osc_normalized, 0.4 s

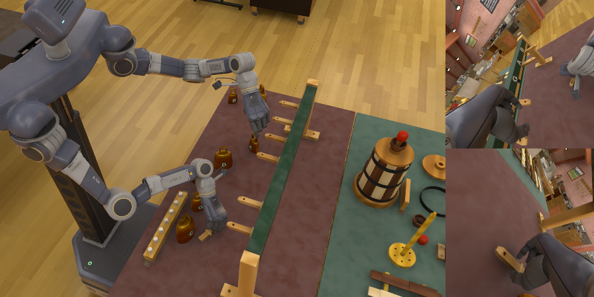R 532 -54 23, -14 -28 -95, 90 -45 0, 15, tips 15 26 125, 15 68 126, 6 44 74, -10 40 66, -22 39 60. L 592 199 313, 19 2 -98, -55 83 -9, 18, tips 15 -24 124, 15 -70 125, 6 -43 74, -10 -41 67, -21 -39 60. Base. Camera 815 -703 1256, -24 62 -75, 93 36 0

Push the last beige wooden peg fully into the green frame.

[0.001, 0.003, -0.046, 0.000, 0.000, 0.000, 0.92, -0.002, 0.021, 0.000, 0.004, -0.041, 0.001, 0.000, 0.000, 0.000, 0.000, 0.000, 0.000, 0.000, 0.000, 0.000, 0.000, 0.000, 0.000, 0.000, 0.000, 0.000, 0.62, 0.000, 0.000, 0.000, 0.000, 0.000, 0.000, 0.000, 0.000, 0.000, 0.000, 0.000, 0.000, 0.000, 0.000, 0.000, 0.000, 0.000, 0.000]
